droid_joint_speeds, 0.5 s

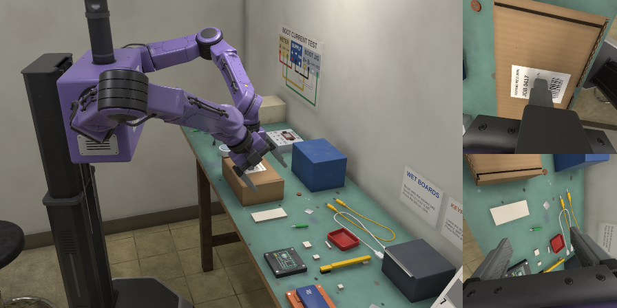R joints 146 53 26 130 60 43 -39, 505 -211 163, 55 17 -82, 79 23 57, 94. L joints 104 14 65 94 -56 -81 23, 471 -1 82, 3 1 -100, -96 -27 -3, 0. Torso joints 736. Base. Camera 380 -1312 779, 2 89 -45, 100 -3 -1

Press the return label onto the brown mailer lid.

[0.02, 0.01, -0.01, 0.00, 0.02, 0.00, -0.03, 0.00, 0.05, 0.00, 0.02, 0.19, -0.03, 0.01, 0.18, 1.00, -0.001, 0.000, 0.000, 0.000]
